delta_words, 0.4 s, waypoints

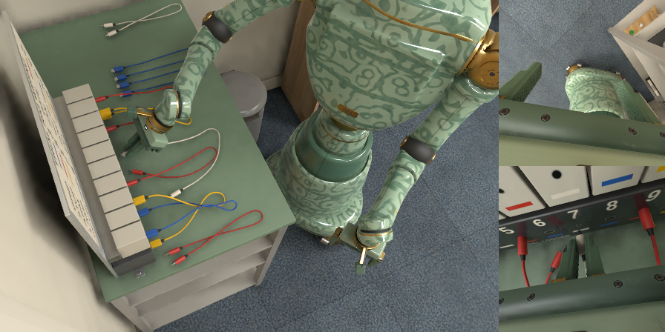R -244 1152 603, -65 70 -30, -42 0 91, 11. L 386 1251 358, 0 100 0, -87 0 50, 110. Base. Camera 2041, 7 89 44, 100 -8 0

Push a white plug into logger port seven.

R left 15 up 1 near 6 cw 1 close 11 L right 0 B500500500
